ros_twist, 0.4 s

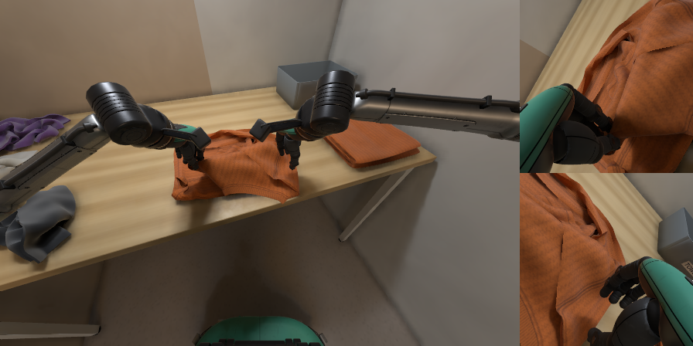R 519 -73 97, 3 -10 -99, 96 29 0, 40, tips 15 20 124, 21 75 125, 4 75 125, -12 75 122, -28 77 109. L 506 167 90, 3 10 -99, -97 24 -1, 0, tips 18 -42 125, 21 -56 127, 4 -46 125, -12 -46 121, -28 -49 109. Base. Head 0 34. Camera 187 1 404, 67 0 -74, 0 -100 0

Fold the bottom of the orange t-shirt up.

right_twist: {linear: {x: -0.001, y: 0.005, z: -0.003}, angular: {x: 0.00, y: 0.00, z: -0.01}}
right_gripper: {position: 0.040}
right_thumb: {thumb_x: 0.000, thumb_y: 0.000, thumb_z: 0.000}
right_index: {index_x: 0.000, index_y: 0.000, index_z: 0.000}
right_middle: {middle_x: 0.000, middle_y: 0.000, middle_z: 0.000}
right_ring: {ring_x: 0.000, ring_y: 0.000, ring_z: 0.000}
right_little: {little_x: 0.000, little_y: 0.000, little_z: 0.000}
left_twist: {linear: {x: 0.000, y: 0.004, z: -0.001}, angular: {x: 0.00, y: 0.00, z: 0.00}}
left_gripper: {position: 0.000}
left_thumb: {thumb_x: 0.000, thumb_y: 0.000, thumb_z: 0.000}
left_index: {index_x: 0.000, index_y: 0.000, index_z: 0.000}
left_middle: {middle_x: 0.000, middle_y: 0.000, middle_z: 0.000}
left_ring: {ring_x: 0.000, ring_y: 0.000, ring_z: 0.000}
left_little: {little_x: 0.000, little_y: 0.000, little_z: 0.000}
cmd_vel: {linear: {x: 0.000, y: 0.000}, angular: {z: 0.000}}
head: {pan: 0.00, tilt: 0.00}
